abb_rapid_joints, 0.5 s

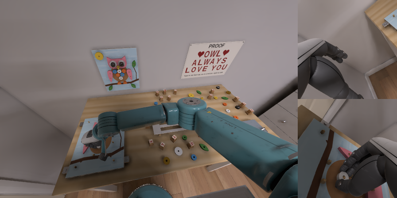R joints 75 -5 -92 90 50 -56 25, 366 198 31, 1 0 -100, 27 96 1, 17, tips 15 29 124, 21 60 126, 4 62 126. L joints -20 38 68 142 67 -100 9, 282 467 167, 0 0 -100, -98 -17 0, 96, tips 15 12 123, 21 -106 124, 4 -106 125. Torso joints 263. Base. Head -9 46. Camera 166 -12 518, 69 -10 -72, -15 -99 0
T_ROB_R: MoveAbsJ [74.8,-4.8,-91.7,90.0,50.3,-55.9,24.9], vmax, fine, tool0;
T_ROB_R: g_MoveTo 16.7;
T_ROB_R: Set_thumb [14.8,29.4,124.3];
T_ROB_R: Set_index [21.0,60.4,125.9];
T_ROB_R: Set_middle [3.8,61.9,125.6];
T_ROB_L: MoveAbsJ [-20.5,38.3,67.8,142.0,67.0,-100.1,9.4], vmax, fine, tool0;
T_ROB_L: g_MoveTo 96.0;
T_ROB_L: Set_thumb [15.2,12.0,123.1];
T_ROB_L: Set_index [21.2,-105.7,124.2];
T_ROB_L: Set_middle [4.1,-106.2,125.3];
Set_torso [262.5];
Set_base [0.0,0.0,0.0];
Set_head [-8.6,45.9];

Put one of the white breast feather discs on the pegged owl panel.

T_ROB_R: MoveAbsJ [75.4,-4.7,-91.3,90.5,50.8,-56.5,25.1], vmax, fine, tool0;
T_ROB_R: g_MoveTo 20.9;
T_ROB_R: Set_thumb [14.6,26.8,124.6];
T_ROB_R: Set_index [21.2,63.3,126.0];
T_ROB_R: Set_middle [3.6,64.6,125.8];
Set_base [0.1,0.2,0.0];
Set_head [-8.7,45.9];
